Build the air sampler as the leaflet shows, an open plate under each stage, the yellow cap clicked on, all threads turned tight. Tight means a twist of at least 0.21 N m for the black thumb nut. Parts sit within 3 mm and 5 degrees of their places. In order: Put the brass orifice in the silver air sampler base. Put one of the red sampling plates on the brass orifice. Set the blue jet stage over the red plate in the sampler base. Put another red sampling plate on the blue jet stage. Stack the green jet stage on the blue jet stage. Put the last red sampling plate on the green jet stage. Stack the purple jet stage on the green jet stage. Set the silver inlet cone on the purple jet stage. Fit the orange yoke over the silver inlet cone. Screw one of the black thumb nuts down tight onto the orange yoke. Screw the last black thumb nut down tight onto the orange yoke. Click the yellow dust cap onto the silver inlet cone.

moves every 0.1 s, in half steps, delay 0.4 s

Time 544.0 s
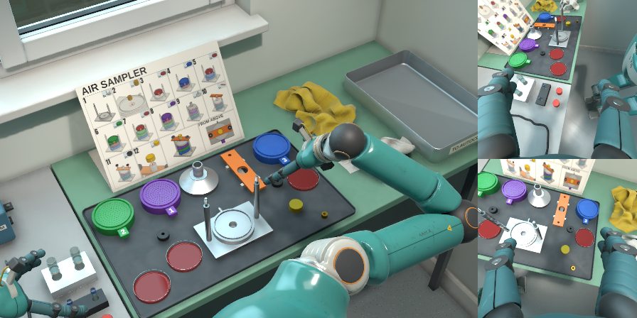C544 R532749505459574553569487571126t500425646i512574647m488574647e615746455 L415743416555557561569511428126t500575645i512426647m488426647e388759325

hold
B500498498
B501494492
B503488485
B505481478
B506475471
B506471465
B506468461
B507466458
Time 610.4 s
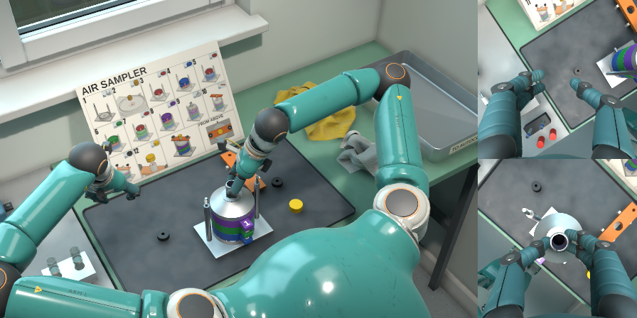C544 R497762497462592512525498597018t500483645i512519647m488518646e586708524 L431756484503591542600500492039t500528646i512473647m488473647e403707389

Rt500498500i500501500m500501500
Rt500497500i500503500m500503500
Rt500497500i500504500m500504500
R500496500t500495500i500505500m500505500
R500476500t500495500i500503500
R500456504500502500500i500502500
R502452524499510497500t500489500i500509500m500510500
R504458549500520493500t500487500i500512500m500512500
R507480574501528494500m500511500
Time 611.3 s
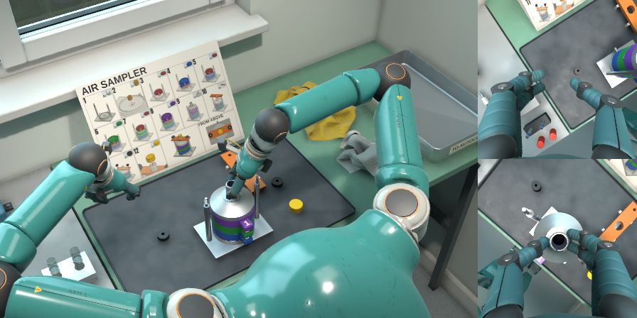C544 R497762497463592511525498597029t500477645i512524647m488523647e586707523 L431756484503591542600500492039t500528646i512473647m488473647e403707389

R510500592503532495500e514494497
R511510602501532494500e512502500
R510510604498530492500
R510514604491528488500t500499500
R511516602486526485500
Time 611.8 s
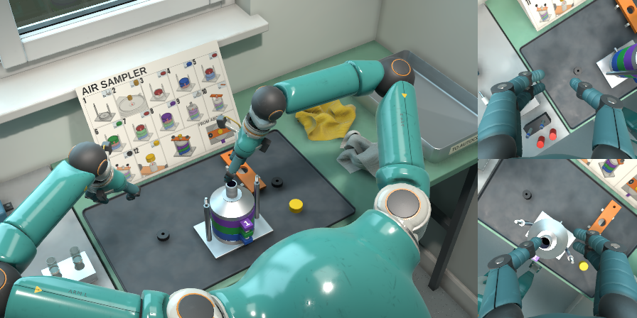C544 R498753509468593517540497592054t500464645i512535647m488535647e588704522 L431756484503591542600500492039t500528646i512473647m488473647e403707389

R510522592482526483500
R508536580481526484500
R504556560484528488500
R503576541486530489500e468528507
R503594523488530488500
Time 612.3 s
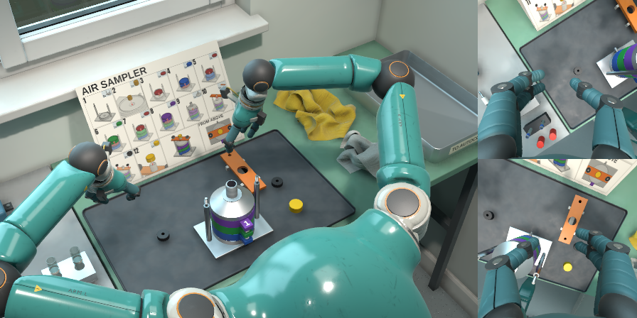C544 R502756536483597516562498578057t500462645i512536647m488536647e584708524 L431756484503591542600500492039t500528646i512473647m488473647e403707389

R499598509491528492500
R499592502492522493500
R500578500496516495500
R500556500498508499500
R500534500
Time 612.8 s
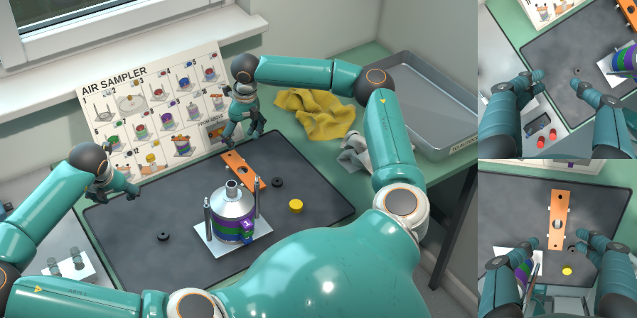C544 R503775548497600503580500560057t500462645i512536647m488537647e576717526 L431756484503591542600500492039t500528646i512473647m488473647e403707389

R500516500500500500500
R501510498
hold
R500502500
hold
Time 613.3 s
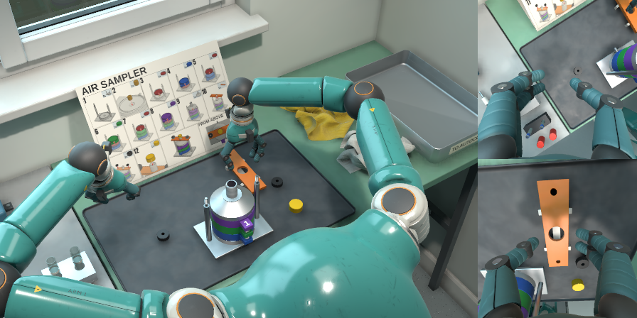C544 R503791548500600500586500551057t500462645i512536647m488537647e574724526 L431756484503591542600500492039t500528646i512473647m488473647e403707389

R500502500
hold
hold
hold
R498510499
R498522499t500504500i500495500m500496500
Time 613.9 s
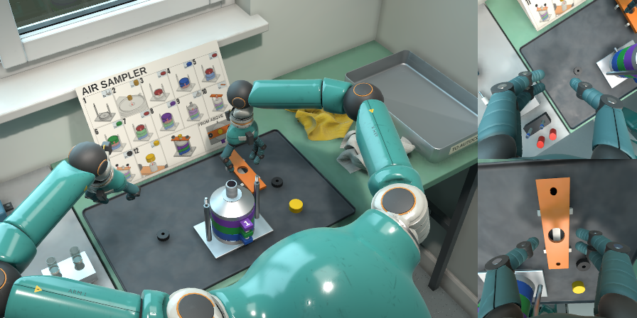C544 R503792548500600500586500551057t500462645i512536647m488537647e574725526 L431756484503591542600500492039t500528646i512473647m488473647e403707389

R499528497t500505500m500495500
R501524498t500505500i500495500m500495500
R501514498t500505500i500494500m500495500
Rt500505500i500494500m500495500
Rt500505500i500494500m500495500
Rt500501500i500499500m500495500
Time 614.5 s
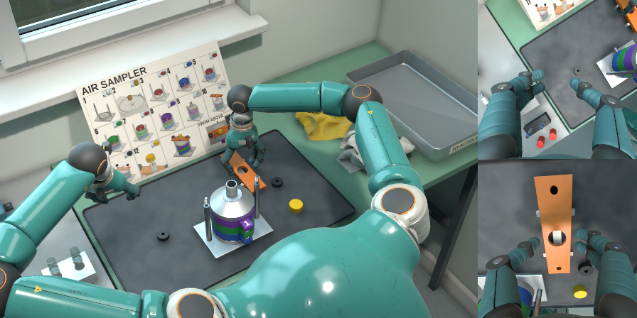C544 R503797548500600500586500551049t500466645i512532647m488533647e573727527 L431756484503591542600500492039t500528646i512473647m488473647e403707389

Rt500504499i500496499m500497499
Rt500512497i500490497m500492498
Rt500520494i500485495m500487496
Rt500521493i500484495m500486496
R500500500i500484495m500485496
Rt500520494
R500496500
R499476502500502500500e501482498
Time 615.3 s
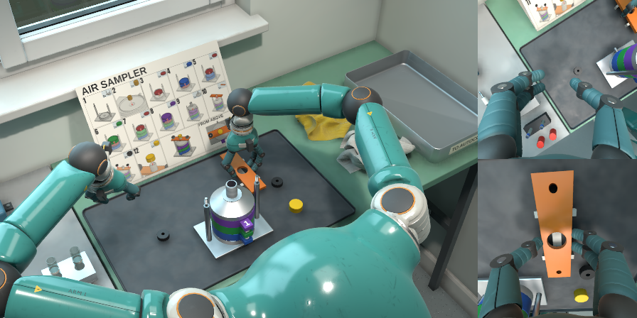C544 R503798548500600500586500551041t500470645i512528647m488528646e573727527 L431756484503591542600500492039t500529646i512473647m488473647e403707389

R499450502500498500500e504470498
R500434500500484500500e504466498
R501430498500470500500
R499428502500464500500
R500428500500462500500
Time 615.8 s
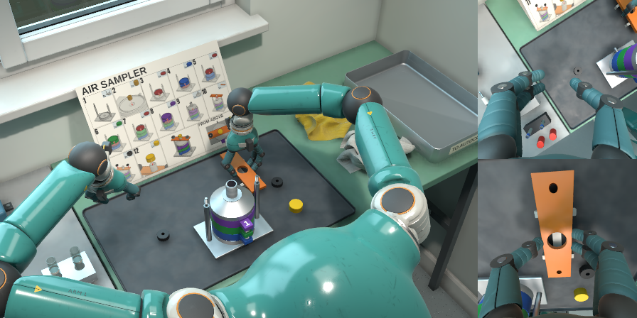C544 R502795548500600500586500551040t500471645i512528646m488528646e573724526 L431756484503591542600500492039t500529646i512473647m488473647e403707389

R498428499500462500500
R499430497500460500500
R498438492498460499500
R498444485498462499500
R496450475500462500500e499474495
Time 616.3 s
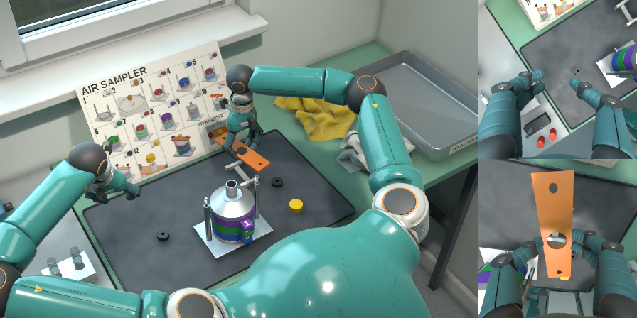C544 R503774548500600500565500576040t500471645i512528646m488528646e574716525 L431756484503591542600500492039t500528646i512473647m488473647e403707389

R494456466500462500500e500470493
R495466453500462500500e500480496
R493474442500462500500e502486497
R491482434498462499500
R490488431498462499500
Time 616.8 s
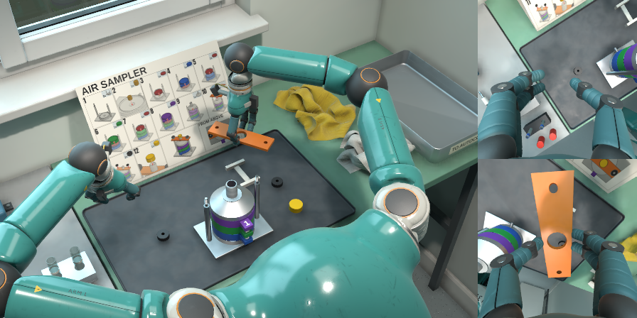C544 R502760543500600500537500593040t500471645i512528646m488528646e574710524 L431756484503591542600500492039t500528646i512473647m488473647e403707389

R489488428500460500500
R492490428500460500500
R492490428497462501500
R491490429497462501500
R491490434500462500500
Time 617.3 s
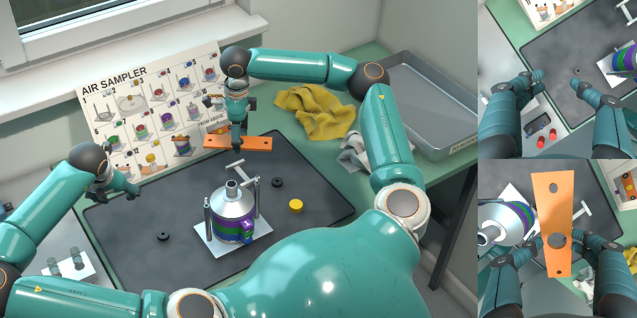C544 R500755527500600500502500600040t500471645i512528646m488528646e573707523 L431756484503591542600500492039t500528646i512473647m488473647e403707389

R491490437500462500500
R492496447498464499500
R495500457498470499500
R494506466500482500500e486496496
R495508474e492496498
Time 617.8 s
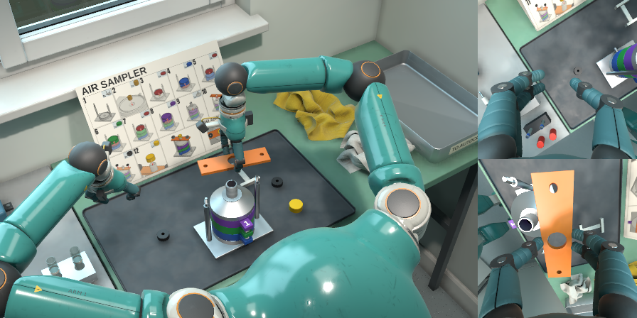C544 R498753508500600500467500594040t500471645i512528646m488528646e569706522 L431756484503591542600500492039t500529646i512473647m488473647e403707389

R499508483e494500499
R500508493e497504501
R500504500e502502501
Re502502501
R500502500
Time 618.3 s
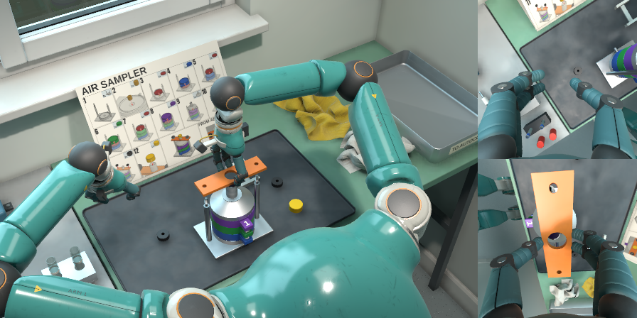C544 R496754498501600500450500587040t500471645i512528646m488528646e566706522 L431757484503591542600500492039t500529646i512473647m488473647e403707389

hold
R500500500
hold
hold
R500502500
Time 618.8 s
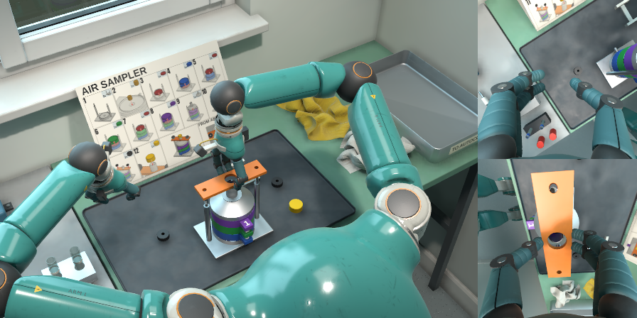C544 R496755498500600500450500587040t500471645i512528646m488528646e566706522 L431756484503591542600500492039t500529646i512473647m488473647e403707389

R501506498
R501510498
R501510498
R501510498
R501510498
R500510500
R500512500500498500500
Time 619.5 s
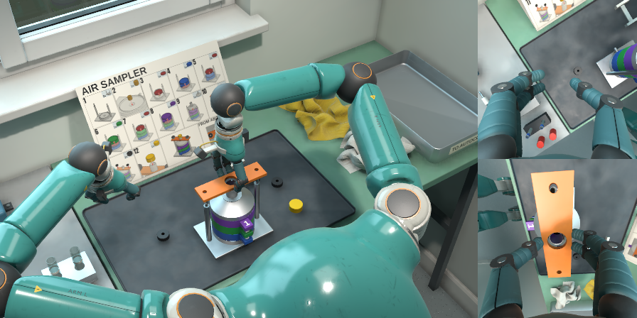C544 R496757498500600500450500587040t500471645i512528646m488528646e566707522 L431756484503591542600500492039t500529646i512473647m488473647e403707389

R500512500
R500512500
R500510500
R501510498
R501510498
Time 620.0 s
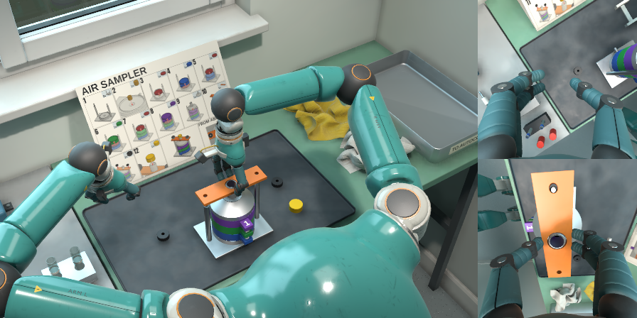C544 R496760498500600500449500586040t500471645i512528646m488528646e566709523 L431756484503591542600500492039t500528646i512473647m488473647e403707389

R500510500
R500510500
R500512500
R500512500
R500498500
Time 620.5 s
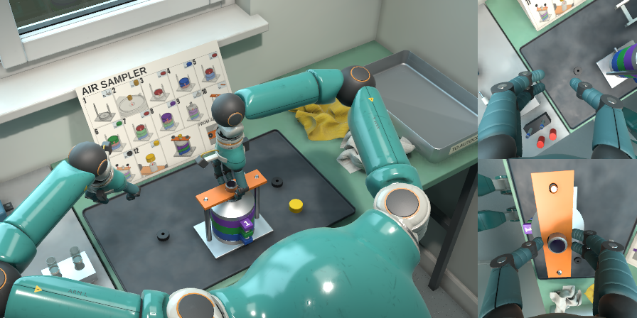C544 R496763498500600500449500586040t500471645i512528646m488528646e566710523 L431756484503591542600500492039t500529646i512473647m488473647e403707389

hold
hold
R500500500
hold
hold
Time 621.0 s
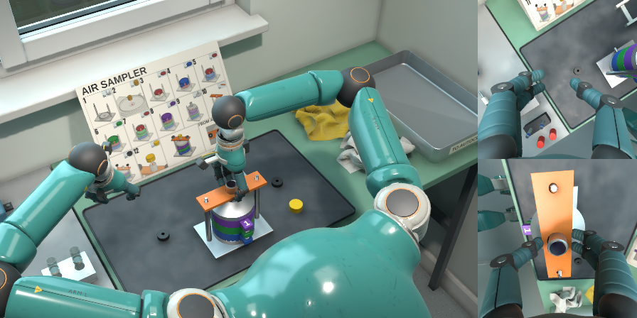C544 R496764498500600500449500586040t500470645i512528646m488528646e566711523 L431756484503591542600500492039t500529646i512473647m488473647e403707389

hold
R499500502
R497502501
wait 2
R499500497
R500500496
R502500497
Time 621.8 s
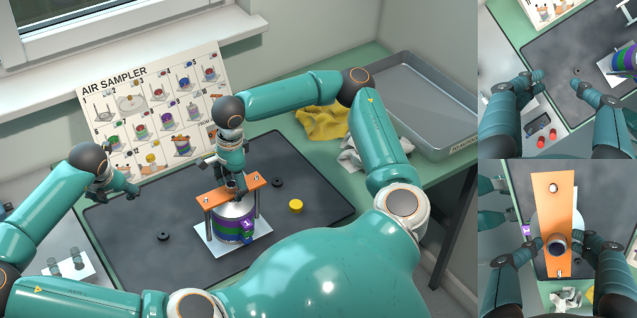C544 R496764498500600500449500586040t500470645i512528646m488528646e566711523 L432756484503591542600500492039t500529646i512473647m488473647e403707389

hold
R502500501
hold
R501500503
R498500503
hold
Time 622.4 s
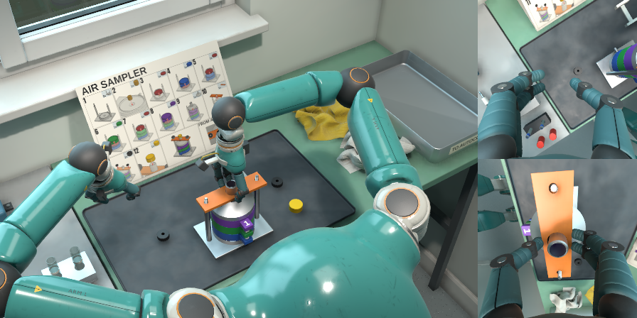C544 R496765497500600500449500586040t500471645i512528646m488528646e566711523 L431756484503591542600500492039t500528646i512473647m488473647e403707389

R497500498
R498502499
R501502498
R501504498
R501504498
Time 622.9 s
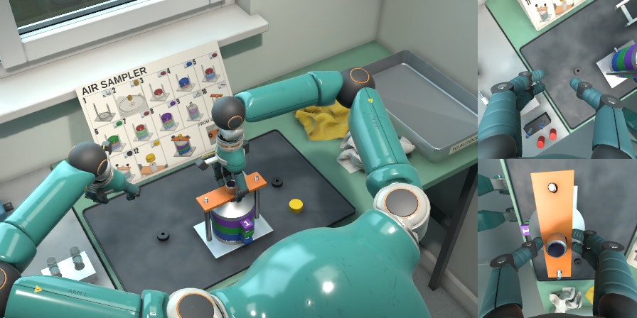C544 R496765498500600500449500586040t500470645i512528646m488528646e566711523 L431756484503591542600500492039t500529646i512473647m488473647e403707389

hold
R500500500
hold
hold
Rt500511497i500491498m500491498 L510502503498490499500
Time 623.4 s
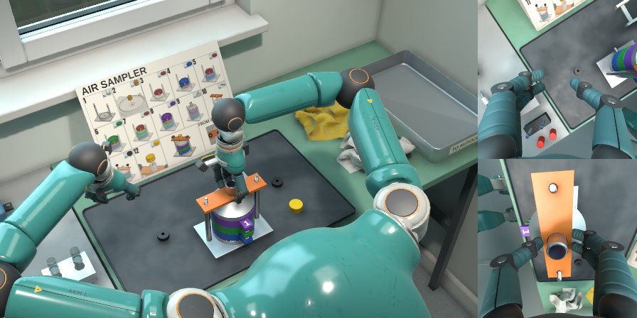C544 R496766498500600500449500586040t500471645i512528646m488528646e566712523 L431756484503591542600500492039t500528646i512473647m488473647e403707389

Rt500501500i500499500m500499500 L519502507496476500500
R500498500t500499500i500501500m500501500 L531504511491464499500
Rt500498500i500503500m500503500 L537506515489456498500
Rt500497500i500504500m500504500 L539508516490452497500
R502498501499500502500t500500499i500500499m500501500 L539506516490450497500
R509494505496500507500t500493500i500508500m500507500 L542506516490448497500
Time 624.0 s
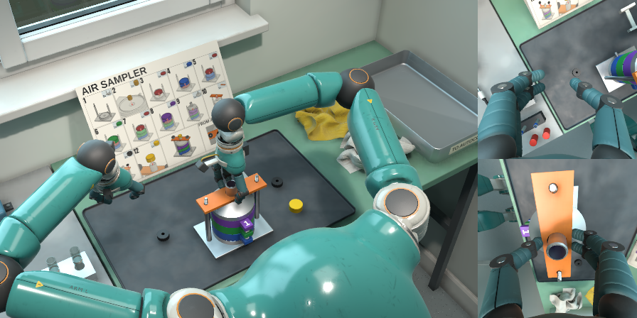C544 R496766498500600500449500586043t500469645i512529647m488529646e566712523 L435757485497592539600499508039t500528646i512473647m488473647e404706395

R517490510492500514500t500491500i500509500m500509500 L542508516491448495500e532480571
R527484516487500522500 L539514516491450495500e532484563
R534480520482500526500 L536518514492450493500
R538480523480500530500 L526528511492448490500
R536476521481500533500 L515528509494448490500
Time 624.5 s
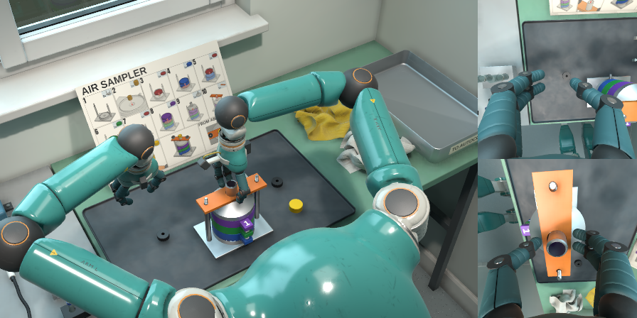C544 R498764499493600496449500586059t500461645i512537646m488537647e571712524 L446759489484595525583499555039t500528646i512473647m488473647e410703413

R536482521481500533500i500501500m500501500 L509534505497450489500
R534488520483500529500 L505532503499450490500
R529508517487500522500 L503532502498450487500
R521528512491500515500 L502534501498450487500
R510534506 L499540502498450487500
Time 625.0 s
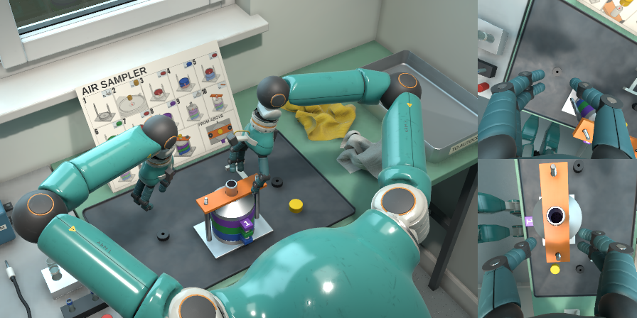C544 R508758505466592479449500586065t500458645i512540646m488540646e599717524 L452767491483598512549497587039t500528646i512473647m488473647e415704425

R503528502 L499542502499450490500
R498518499 L499542502499450490500e500514507
R498512499 L497542501498450487500
R500506500 L497542501498450487500
R500504500 L498544499499452490500
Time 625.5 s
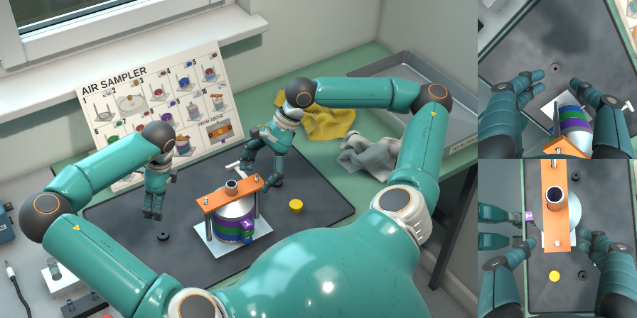C544 R511764507457587475449500586065t500458645i512540646m488541646e611721521 L452777492490599504504496600039t500528646i512473647m488473647e415709428

R500500500499500502500 L500542500501458491500
L499542502500466493500
R500500500 L499538502499480495500
L500532500
L500522500
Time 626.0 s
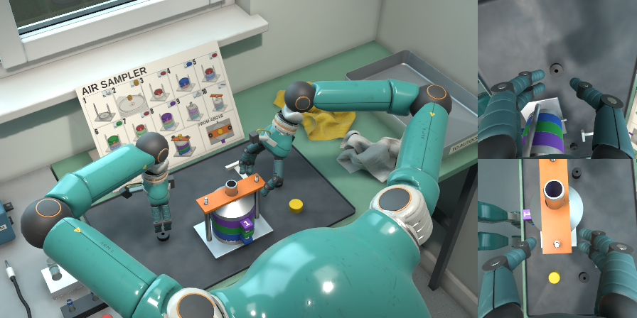C544 R511766507457586474449500586065t500458645i512540646m488541646e611722521 L452788491498600501462499592039t500528646i512473647m488473647e414715429

L500512500
L500504500
L500502500
hold
hold
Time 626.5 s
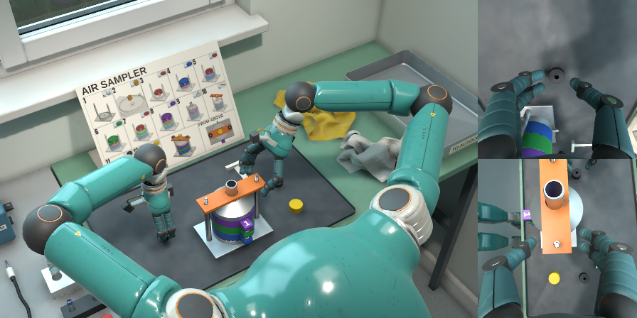C544 R511766507457586474449500586065t500458645i512540646m488541646e611722521 L452795492500600500456500590039t500528646i512473647m488473647e414719430

L500500500
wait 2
L500512500
L502524501t500496500i500504500m500504500
L502530501t500495500i500505500m500505500
L502524501t500495500m500505500
L502514501t500495500i500505500m500505500
Lt500495500i500505500m500505500
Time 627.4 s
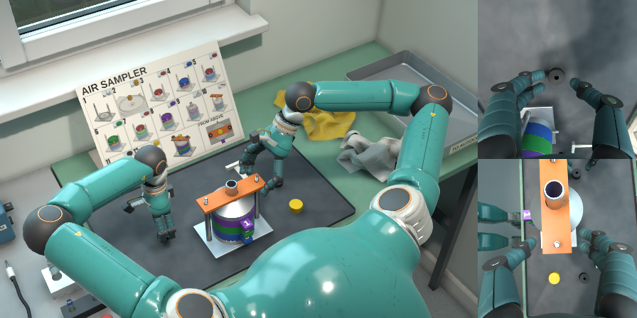C544 R511766507457586474449500586065t500458645i512540646m488541646e611722521 L452797492500600500457500590039t500528646i512473647m488473647e414721430

Lt500495500i500505500m500505500
Lt500499500i500501500m500505500
Lt500497499i500502499m500502499
Lt500493497i500505498m500504498
Lt500489496i500507498m500507497
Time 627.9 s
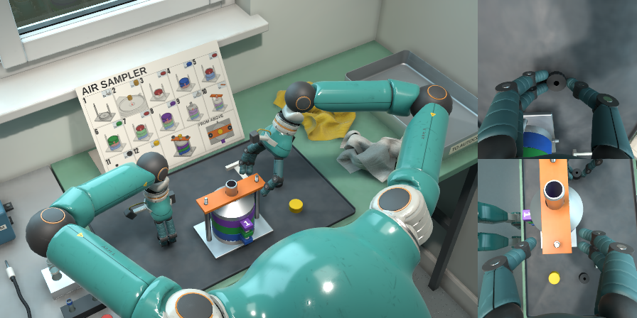C544 R511766507457586474449500586065t500458645i512540646m488541646e611722521 L452801492500600500457500590025t500522646i512479647m488479647e414722431

Li500507498
L500496500
L501476498i500508498
L500454500500498500500
L500436500500486500500
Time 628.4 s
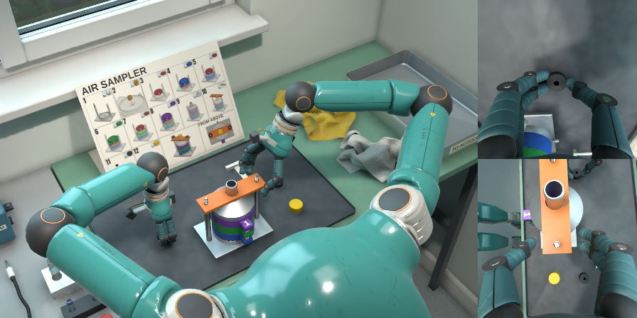C544 R511766507457586474449500586065t500458645i512540646m488541646e611722521 L452801492500600500457500590023t500520645i512480646m488481646e414722431

L500428500500472500500e504456493
L500424500500464500500
L501422498500462500500
L501426498500462500500
L503428499500462500500
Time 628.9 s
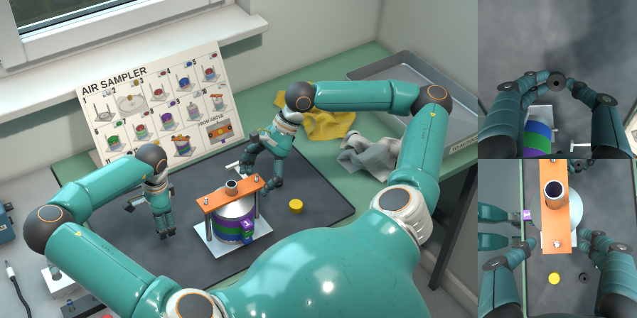C544 R511766507457586474449500586065t500458645i512540646m488541646e611722521 L452790492500600500450500587023t500520645i512480646m488481646e414716429

L507436500498464499500
L513440498498464499500
L528440496500462500500
L544440493500462500500
L559450491500464500500
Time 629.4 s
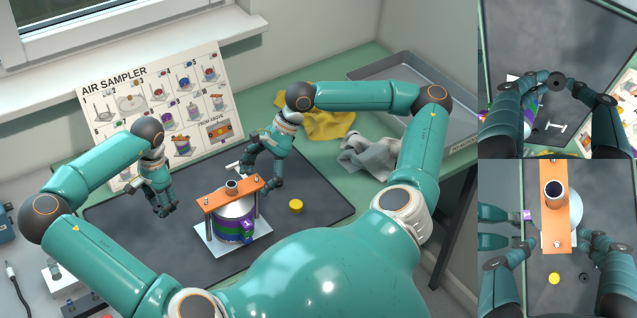C544 R511766507457586474449500586065t500458645i512540646m488541646e611722521 L453770492500600500424500564023t500520645i512480647m488481646e416706427

L566462491500464500500e529464515
L569470490500462500500e535462519
L568472492498462499500
L559480491498466499500
L545484494501472498500
